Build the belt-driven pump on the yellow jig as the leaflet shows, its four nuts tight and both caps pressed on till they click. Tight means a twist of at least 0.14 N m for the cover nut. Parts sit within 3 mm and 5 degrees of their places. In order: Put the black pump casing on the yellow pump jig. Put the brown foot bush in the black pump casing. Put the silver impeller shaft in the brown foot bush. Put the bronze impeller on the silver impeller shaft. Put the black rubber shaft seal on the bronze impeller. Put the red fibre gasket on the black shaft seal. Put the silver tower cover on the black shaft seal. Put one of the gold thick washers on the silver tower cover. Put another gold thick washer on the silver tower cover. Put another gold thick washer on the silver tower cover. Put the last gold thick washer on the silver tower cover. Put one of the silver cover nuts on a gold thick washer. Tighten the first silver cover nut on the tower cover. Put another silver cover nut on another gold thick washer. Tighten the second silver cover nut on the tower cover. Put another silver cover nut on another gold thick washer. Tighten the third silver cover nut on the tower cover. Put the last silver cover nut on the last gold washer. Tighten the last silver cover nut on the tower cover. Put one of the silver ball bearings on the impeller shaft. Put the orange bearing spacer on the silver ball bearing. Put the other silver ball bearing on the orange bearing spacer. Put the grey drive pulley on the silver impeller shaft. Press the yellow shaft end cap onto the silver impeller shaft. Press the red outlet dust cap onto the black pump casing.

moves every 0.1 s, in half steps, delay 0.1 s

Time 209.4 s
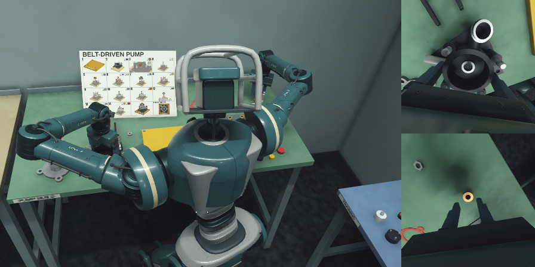C543 R584760603500600501596500470039e607689532 L420762492500600500588500452104e391682427

L504462501
L511442508
L540436520504502501500e513464520
L568434532
L585448539502502500500
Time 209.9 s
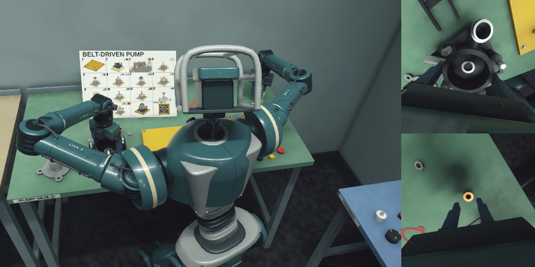C543 R584759603500600501596500470039e607689532 L426753495500600500587500451104e392678428

L589466541502504500500
L591478541
L591478543
L593476542500504500500
L593478542e557488571
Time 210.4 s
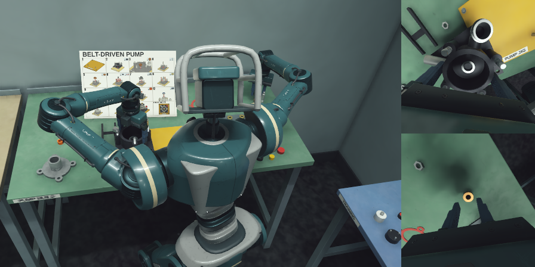C543 R584760603500600501596500470039e607689532 L449746506500600500586500450104e402673447

L593478542502504498500e561486565
L589480541e562490559
R500500498 L582486536502502500500e559496553
L570496530502502500500e554502546
L551506524e542508534
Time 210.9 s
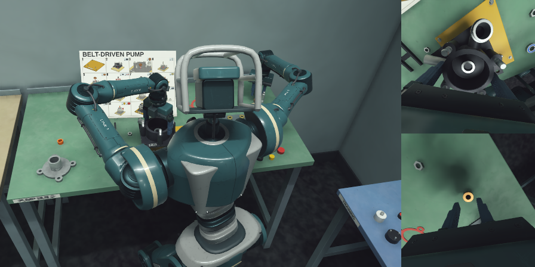C543 R584760603500600501596500470039e607689532 L473744516500600499585500447104e418672464

L534512515e527508522
L515512506e514506512
L504504503e503504505
hold
L500492498
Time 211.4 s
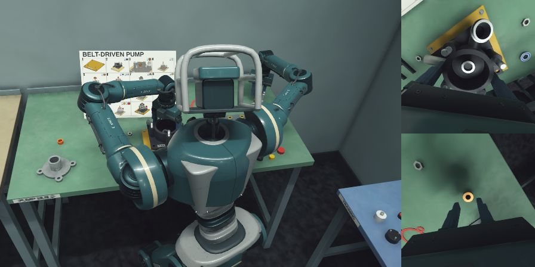C543 R584760603500600501596500470039e607689532 L479748519500600500585500447104e425674470

hold
hold
hold
R500502500 L500494500
R502506500 L502498500
R502508500 L502502500500502500500
